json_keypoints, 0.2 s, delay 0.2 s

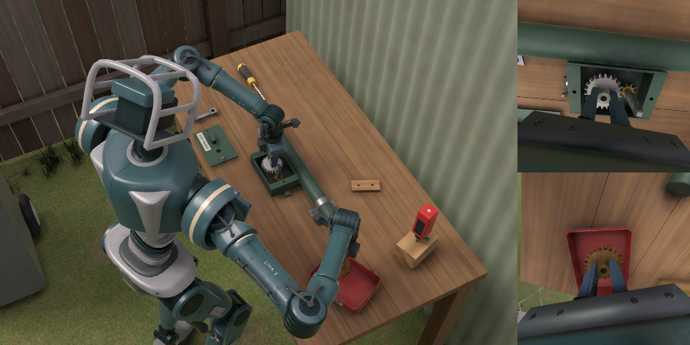R 285 -435 88, 0 0 -100, 97 23 0, 21. L 449 -30 53, 0 1 -100, -49 -87 -1, 21. Base. Camera -491 -907 1678, 43 43 -80, 68 -73 -3
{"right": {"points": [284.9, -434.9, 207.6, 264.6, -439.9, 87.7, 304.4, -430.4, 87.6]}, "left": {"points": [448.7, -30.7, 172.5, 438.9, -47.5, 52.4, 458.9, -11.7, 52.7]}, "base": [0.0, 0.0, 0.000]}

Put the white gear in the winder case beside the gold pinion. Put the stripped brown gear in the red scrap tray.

{"right": {"points": [284.9, -434.8, 207.8, 274.8, -437.4, 87.8, 294.3, -432.8, 87.8]}, "left": {"points": [448.3, -30.8, 162.7, 443.7, -38.6, 42.7, 453.4, -21.1, 42.8]}, "base": [-0.2, 0.1, 0.000]}
